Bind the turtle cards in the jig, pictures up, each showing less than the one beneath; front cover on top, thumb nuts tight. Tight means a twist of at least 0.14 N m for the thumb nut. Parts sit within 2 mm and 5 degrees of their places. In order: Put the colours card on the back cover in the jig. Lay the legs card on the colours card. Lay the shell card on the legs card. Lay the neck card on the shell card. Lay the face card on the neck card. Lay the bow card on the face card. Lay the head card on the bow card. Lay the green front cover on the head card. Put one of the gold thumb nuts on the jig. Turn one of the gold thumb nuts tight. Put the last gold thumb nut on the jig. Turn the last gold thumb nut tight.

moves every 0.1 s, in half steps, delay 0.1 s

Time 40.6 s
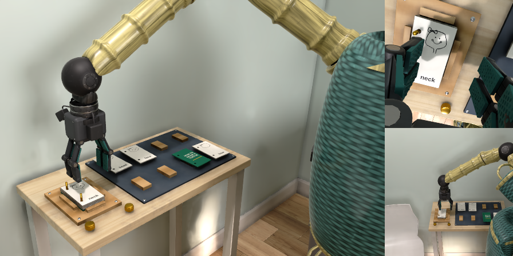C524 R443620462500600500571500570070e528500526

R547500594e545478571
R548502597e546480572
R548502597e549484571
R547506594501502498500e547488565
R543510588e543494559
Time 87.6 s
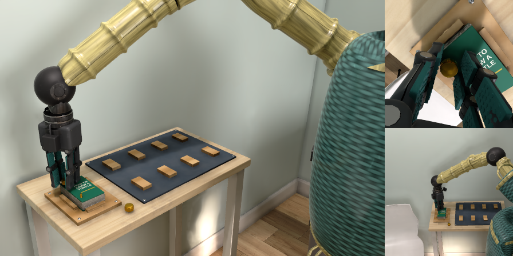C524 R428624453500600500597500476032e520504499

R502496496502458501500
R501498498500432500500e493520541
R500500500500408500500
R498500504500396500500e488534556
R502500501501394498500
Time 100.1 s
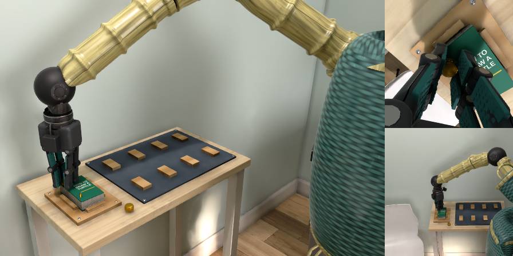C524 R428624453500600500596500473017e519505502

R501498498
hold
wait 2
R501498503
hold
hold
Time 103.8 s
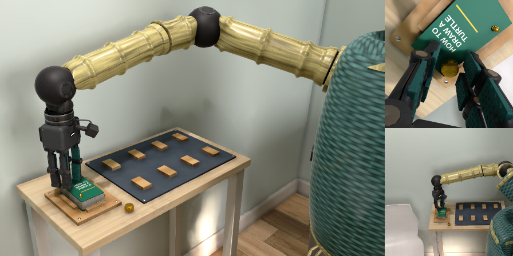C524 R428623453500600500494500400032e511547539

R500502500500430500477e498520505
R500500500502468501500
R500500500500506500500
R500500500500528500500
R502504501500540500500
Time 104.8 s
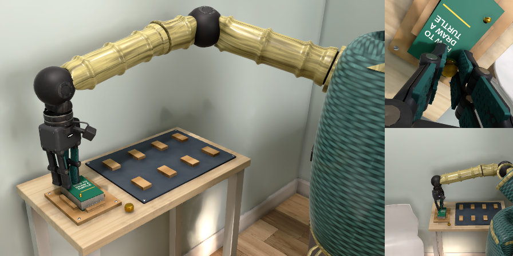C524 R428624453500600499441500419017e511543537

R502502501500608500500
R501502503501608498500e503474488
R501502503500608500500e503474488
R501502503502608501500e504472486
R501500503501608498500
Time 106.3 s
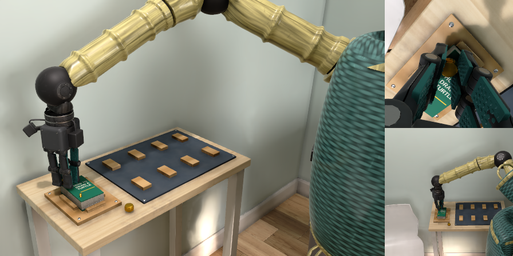C524 R428624453499600500548501588017e515518521

R502498501501606498500
R502498501500606500500e509464456
R502498501500608500500
R500498500501606498500e510468450
R500498500501594498500
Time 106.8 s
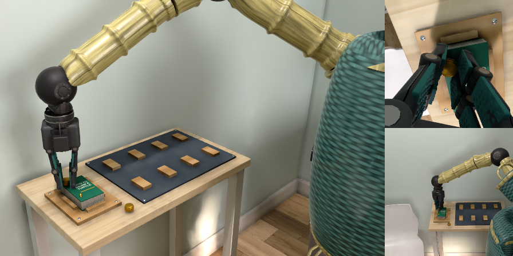C524 R428624453500600500600500507017e518509509

R500498500500574500500
R500498500500546500500
hold
hold
R500498500500500500500
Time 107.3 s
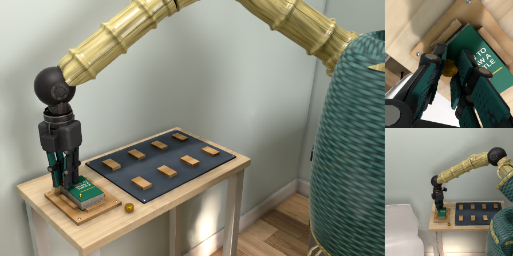C524 R428624453500600500596500471017e519505502

R501498498500498500515
R501498498500486500500
R500498500500476500500e498508519
R501498503500468500500
R501496503500456500500
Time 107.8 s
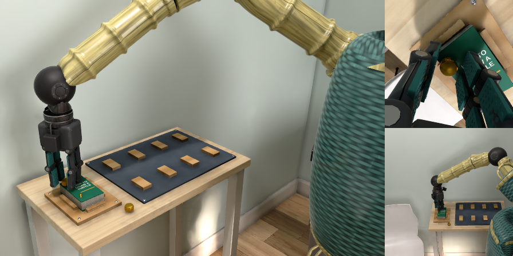C524 R428624453500600500599500487032e518506505

R502496501500428500500e493520539
R500500500500404500500
R499502502500396500500e488538550
R500500500502394501500
R500500500502394501500e491538544
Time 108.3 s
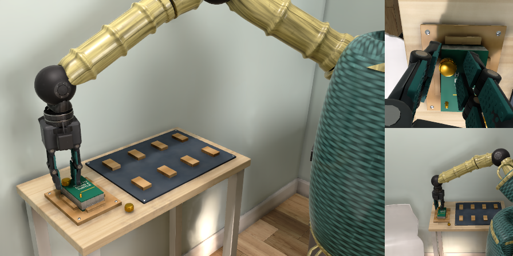C524 R428624453500600500575500566032e516514517

R500500500500396500500
R500502500501396498500e492540538
R500500500500396500500
R501500498500394500500e492538532
R502500501502394501500
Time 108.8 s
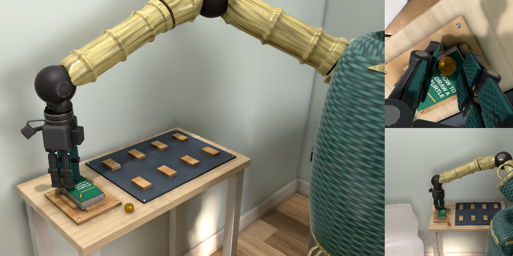C524 R428623453500600500485500599032e514524527

R500502500502396501500e493536525
R501500498500396500500
R500502500501394498500e493538521
R499500502500394500500
R500500500500394500500e496532518
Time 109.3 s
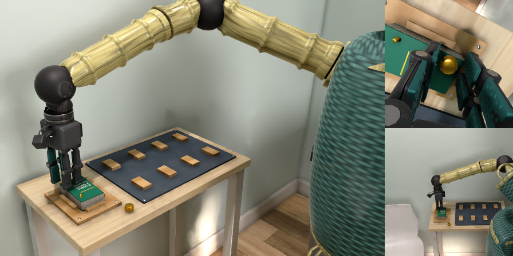C524 R428623453500600500409500542032e512533533

R501500498500394500500e495532515
R501502498502394501500e494532513
R500502500502394501500
R502500501500396500500e495528511
R500500500500396500500
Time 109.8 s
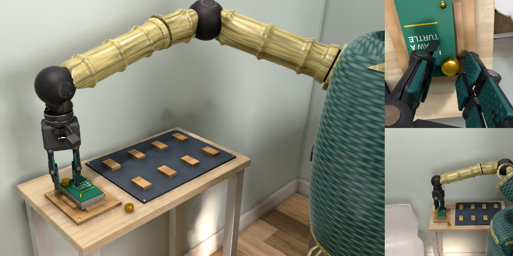C524 R428623453500600500416500446032e511541537

R500502500500394500500e497530512
R501500498500394500500
R500500500500398500500e497524507
R500498500502402501500
R501500498500414500500e497518503
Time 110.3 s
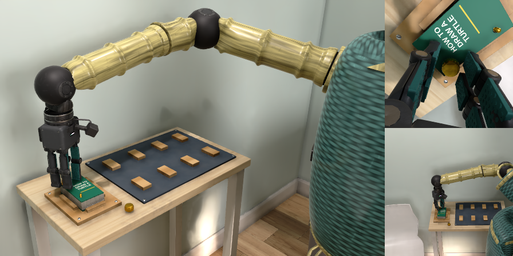C524 R428623453500600500488500401032e511547539

R501500498500436500477
R500502500500476500500
R500498500500512500500
R502502501500530500500e500500500
R502504501500542500500
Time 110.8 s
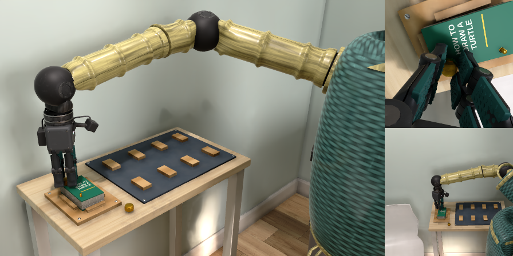C524 R428624453500600500513500401017e510549539

R502504501500568500500e500490496
R502504501500592500500
R501504503500604500500e500480491
R501502503501606498500e502484495
R501502503501608498500
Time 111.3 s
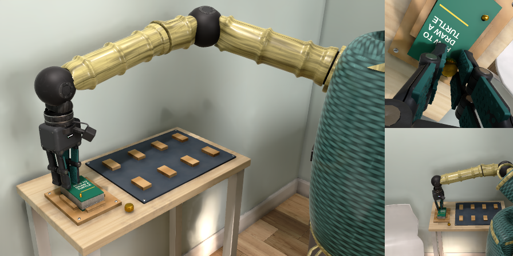C524 R428624453500600500445500416017e511545538

R502502501500608500500e502474490
R502502501500606500500
R501502503500608500500e503472488
R501502503501608498500
R501500503501608498500e505472485
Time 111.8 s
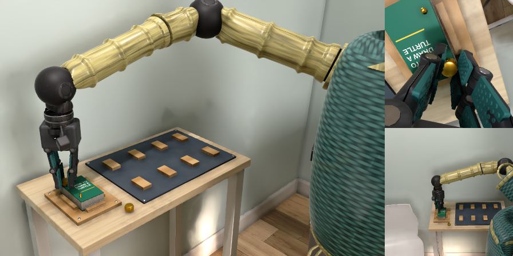C524 R428624453500600499401500511017e512537534

R502500501501608498500
R502500501500608500500e504468482
R502500501500608500500
R501500503501606498500e505468478
R502500501501606498500
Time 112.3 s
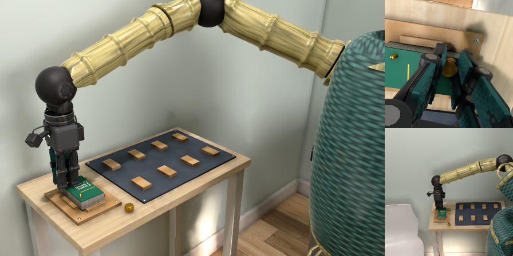C524 R428624453499600499455500590017e513528530

R502500501501608498500e505468474
R502500501500606500500
R501500503500608500500e508462468
R501500503500608500500
R502500501501606498500e508464462
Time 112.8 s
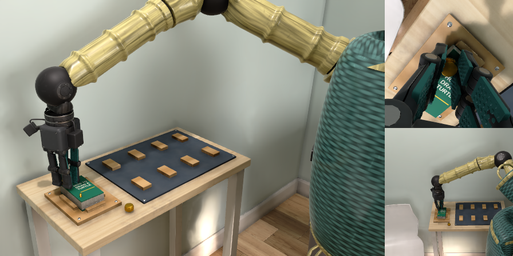C524 R428624453499600500552501585017e515518521

R502500501501606498500
R502498501500606500500e509464456
R502498501500606500500
R502498501500604500500e509468451
R500498500501590498500
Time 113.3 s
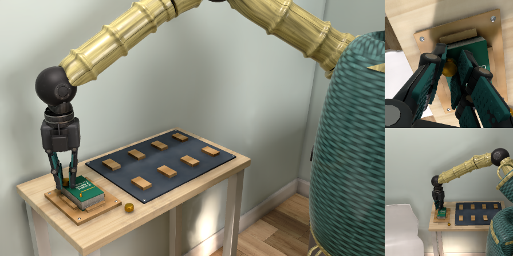C524 R428624453500600500599501513017e517511512

R500498500501570498500
R499498502500540500500
hold
R500498500
hold
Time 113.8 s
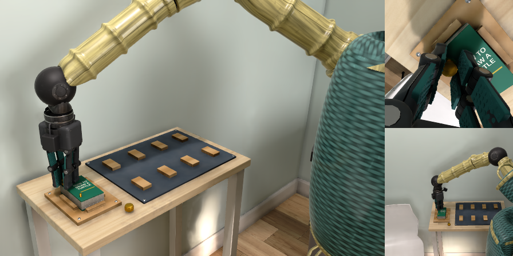C524 R428624453500600500595500470017e519506504

R501498498500498500515
R500498500500488500500
R500498500500478500500
R500498500500470500500e495510520
R501496498500460500500
